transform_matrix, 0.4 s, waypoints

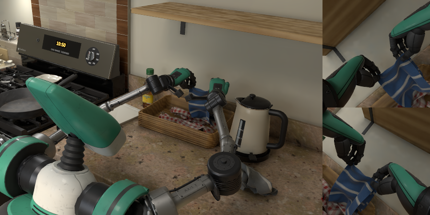R 818 -122 1099, 72 27 -64, 60 23 77, 0, tips 22 43 123, 25 58 126, 5 56 124, -12 51 121, -27 54 109. L 814 -14 1108, 74 -9 -66, -64 20 -75, 0, tips 15 -43 123, 21 -56 125, 4 -56 125, -13 -51 121, -27 -52 109. Base. Camera -441 -633 1638, 78 47 -42, 54 -84 4
right matrix: -0.354 0.603 0.715 0.818 0.935 0.227 0.272 -0.122 0.002 0.765 -0.644 1.099; gripper: 0.000; thumb: 0.022 0.043 0.123; index: 0.025 0.058 0.126; middle: 0.005 0.056 0.124; ring: -0.012 0.051 0.121; little: -0.027 0.054 0.109
left matrix: -0.202 -0.636 0.745 0.814 -0.976 0.198 -0.095 -0.014 -0.088 -0.746 -0.660 1.108; gripper: 0.000; thumb: 0.015 -0.043 0.123; index: 0.021 -0.056 0.125; middle: 0.004 -0.056 0.125; ring: -0.013 -0.051 0.121; little: -0.027 -0.052 0.109
base: 0.000 0.000 0.000

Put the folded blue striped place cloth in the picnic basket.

right matrix: -0.376 0.748 0.547 0.748 0.925 0.266 0.272 -0.121 0.058 0.608 -0.792 1.044; thumb: 0.019 0.068 0.110; index: 0.020 0.040 0.118; middle: 0.005 0.050 0.121; ring: -0.012 0.052 0.122
left matrix: -0.181 -0.788 0.588 0.742 -0.983 0.150 -0.101 -0.013 -0.009 -0.597 -0.802 1.052; thumb: 0.016 -0.049 0.121; index: 0.021 -0.051 0.123; middle: 0.004 -0.054 0.124
